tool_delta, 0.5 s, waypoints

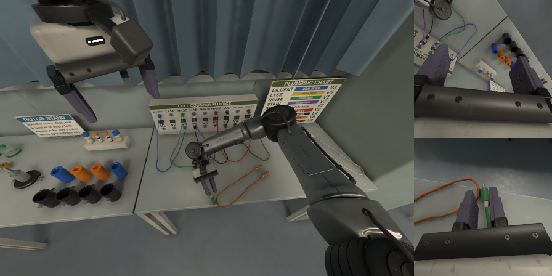R 15 555 219, 34 53 -77, -91 0 -40, 20. L -144 128 207, 0 100 0, -76 0 -65, 94. Base. Camera 605, 0 74 67, 100 0 0

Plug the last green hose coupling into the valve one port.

R485501531500505500500 L500500500 B500500500
